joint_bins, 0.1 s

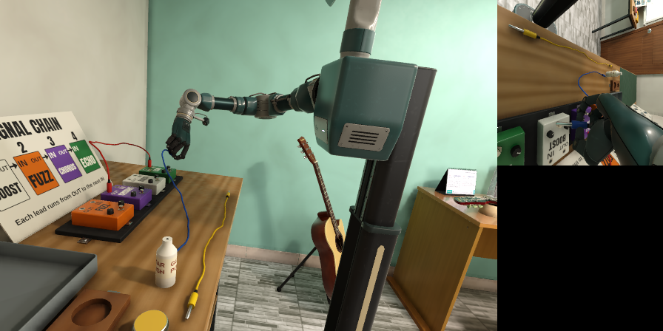R joints 64 60 -67 91 103 -69 -116, 569 -230 150, 57 8 -82, -55 78 -30, 1, tips 16 35 106, 24 57 107, 6 45 63, -10 43 56, -22 42 51. Torso joints 750. Base. Camera 290 716 399, -1 -97 -26, -99 -2 12

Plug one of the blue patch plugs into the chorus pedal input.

122 125 132 132 124 149 135 0 128 128 128 128 128 128 128 128 128 128 128 128 128 128 128 128 128 128 128
